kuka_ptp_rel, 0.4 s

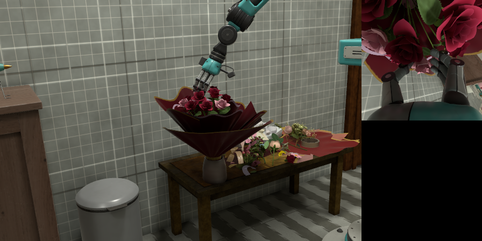R joints -51 72 70 -7 10 -80, 436 562 371, 20 43 -88, -71 69 17, 33, tips 0 -24 122, 19 23 123, 0 23 123, -19 24 123. Camera -714 1235 604, 86 -43 -25, -46 -89 -6

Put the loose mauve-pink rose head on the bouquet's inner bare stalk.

GRIP(41.0)
SET_thumb({thumb_x 0.0, thumb_y -5.6, thumb_z -0.2})
SET_index({index_x 0.0, index_y 3.9, index_z 0.1})
SET_middle({middle_x 0.0, middle_y 2.3, middle_z 0.2})
SET_ring({ring_x 0.0, ring_y 2.8, ring_z -0.8})
